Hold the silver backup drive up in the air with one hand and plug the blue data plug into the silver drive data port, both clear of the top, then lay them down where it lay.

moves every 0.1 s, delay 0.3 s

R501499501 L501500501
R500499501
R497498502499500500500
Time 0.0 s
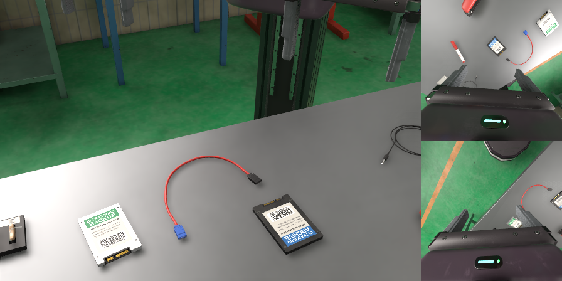C540 R454586427500600500591500459110e439509501 L540573363500600500409500541110e589507422

R492497505498500499500
R486496508497500498500
R482495510496500497500e492503518 L500499502
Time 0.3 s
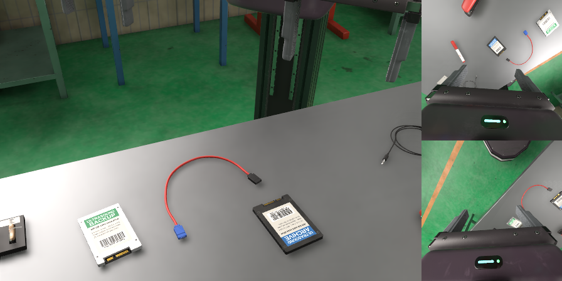C540 R454586427500600500591500459110e440509501 L540573363500600500409500541110e589507422

R479494512495500495500e491504523
R477495515494499494500e489509527
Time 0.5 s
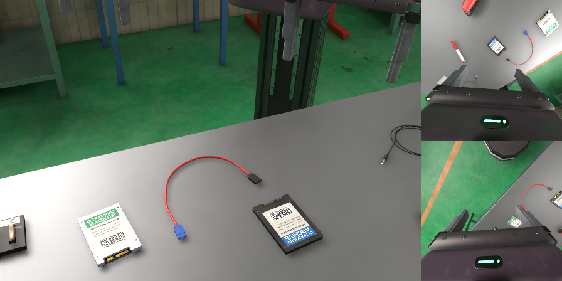C540 R452585427501600499591499459110e438510503 L540573363500600500409500541110e589507422

R476497518493498494500e487513531
R477499519492497492500e486517534
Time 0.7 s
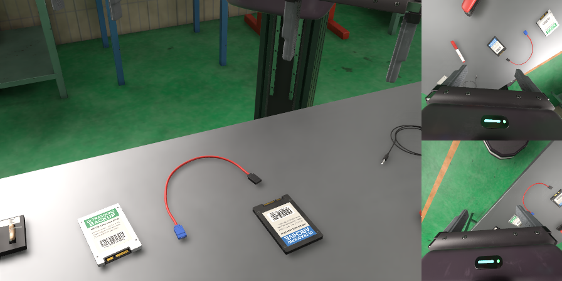C540 R448584429503600496591495459110e436511508 L540573363500600500409500541110e589507422

R479501519490496491500e486522535
R484505518489495490500e486528535
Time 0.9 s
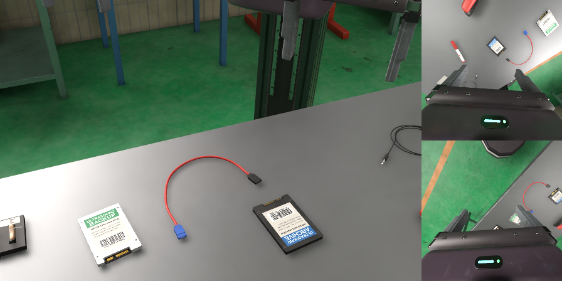C540 R443583432508599491591489460110e434512514 L539573363500600500409500541110e589507422

R490509516488493490500e487533533
R497512513487491489500e488537529
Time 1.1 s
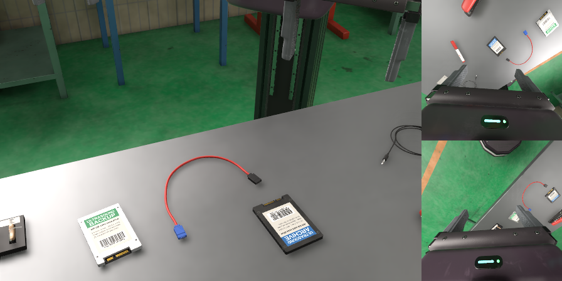C540 R437583436514598485591481463110e430516523 L539573363500600500409500541110e589507422

R505513508485490488500e489541525
R513514503484488488500e489545520
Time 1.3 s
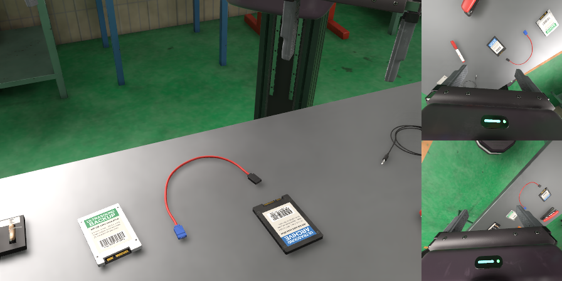C540 R433584440523595478590471469110e427523531 L539573364500600500409500541110e589507422

R520514499483487489500e491547513
R526512494483486489500e492546507
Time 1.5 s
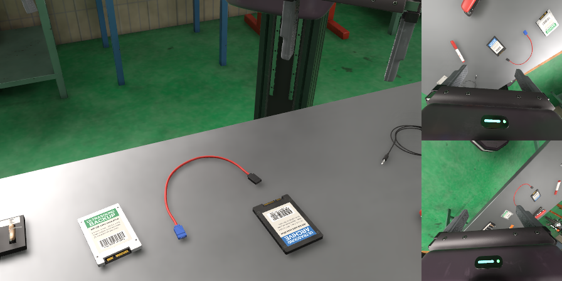C540 R432587443532590470589461478110e424532538 L539573364500600500409500541110e588507422

R532508491482485490500e494546501
R536506489482485491500e496543496
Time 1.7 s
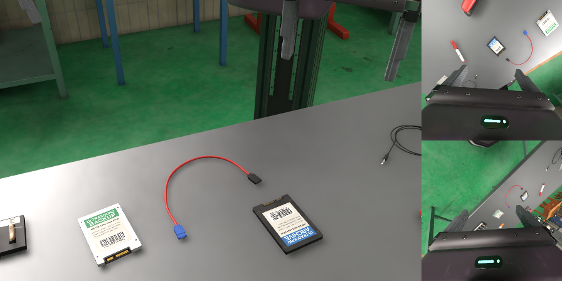C540 R435590443544582463586450492110e422542543 L539573364500600500409500541110e588507422

R538502488482485491500e497538492
R539500490484485492500e498535487
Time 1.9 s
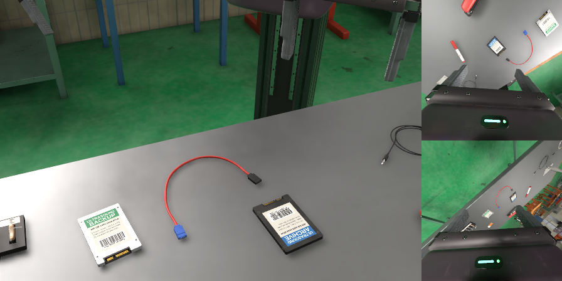C540 R440593442555572458582443508110e420553545 L539573364500600500409500541110e589507422

R538495490484486494500e499531485
R536494491486488495500e500526485
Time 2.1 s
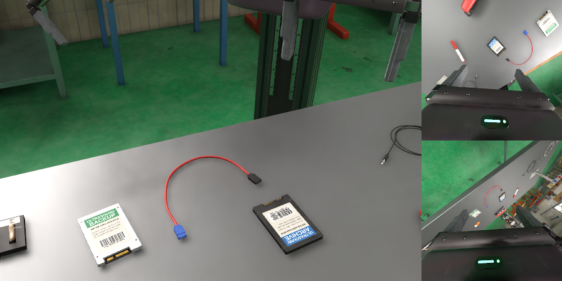C540 R447594439564562455576440526110e419564544 L539573364500600500409500541110e589507422

R532494493488490495500e500524484
R526494495490491496500
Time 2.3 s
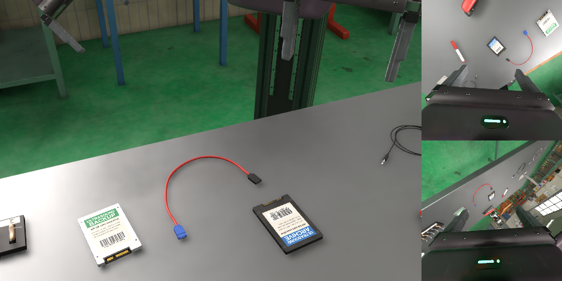C540 R456595436573552456568439542110e419571542 L539573364500600500409500541110e589507422

R520495497492494497500
R513496499495496499500
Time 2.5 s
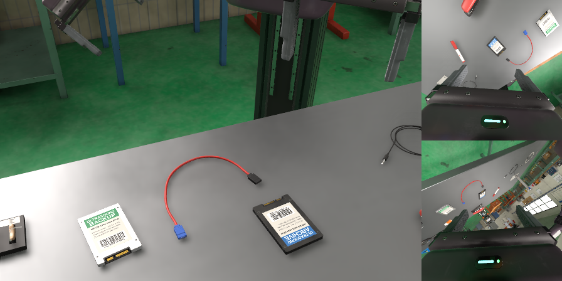C540 R463593434579544458561442554110e419577539 L539573364500600500409500541110e589507422

R507498501
hold
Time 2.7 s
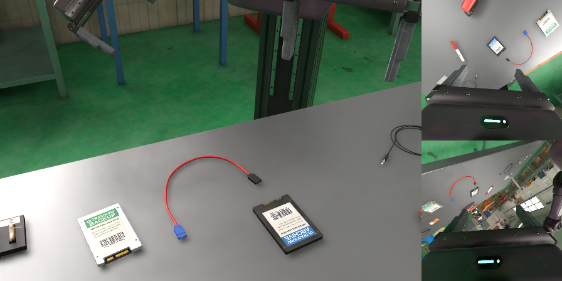C540 R469592433584538461555445563110e419581535 L539573364500600500409500541110e589507422

R502499501
hold
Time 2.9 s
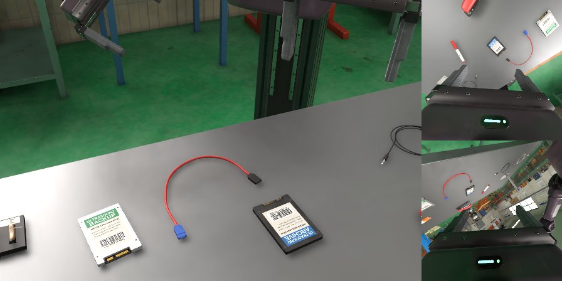C540 R472592432585536462552447567110e419583534 L539573364500600500409500541110e589507422

hold
hold
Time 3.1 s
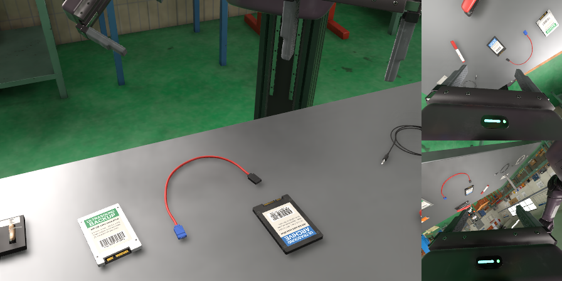C540 R473591432585536462552447567110e419583534 L539573364500600500409500541110e589507422

hold
R502499502
hold
R502499502
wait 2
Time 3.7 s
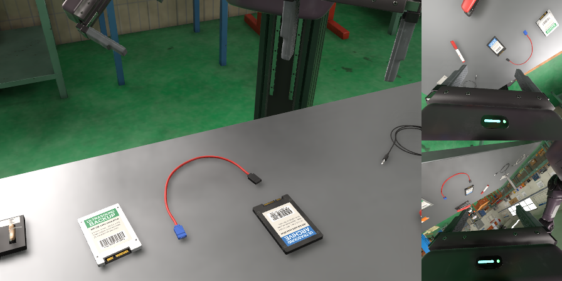C540 R473591432585536462552447567110e419583534 L539573364500600500409500541110e589507422

R503502497496496502460
R505505492493491504460
R507508487490486506460
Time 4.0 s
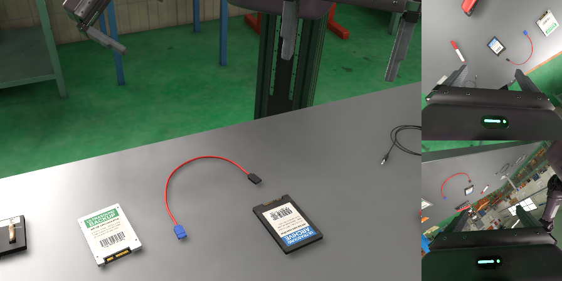C540 R473591432585536462552447567110e419583534 L539573364500600500409500541110e589507422

R509510483487482508500e495497452
R509511481485480510460e495485450
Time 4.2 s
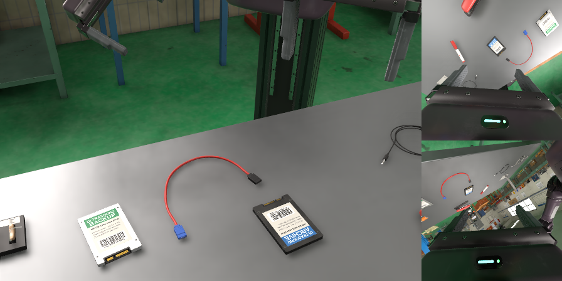C540 R473592432586536464551449570110e419583533 L539573364500600500409500541110e588507422

R509512481485479511460e498478450
R509512482485479511462e501473451
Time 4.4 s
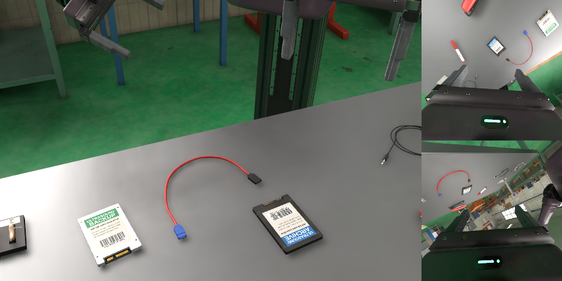C540 R474594429588537470545457578098e418585525 L539573364500600500409500541110e588507422

R508512481484479511500e504468452
R508513480484479511500e509464454
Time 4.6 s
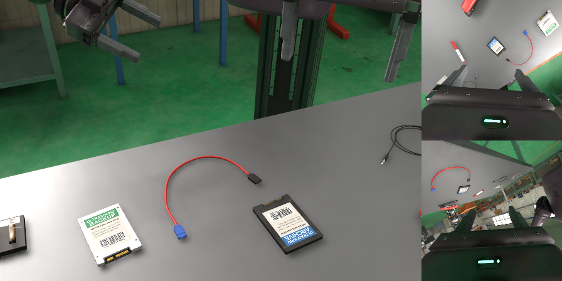C540 R476596424589540479535469589070e417582514 L539573363500600500409500541110e588507422

R507514480485479511500e514461454
R507513480484479510500e518459457
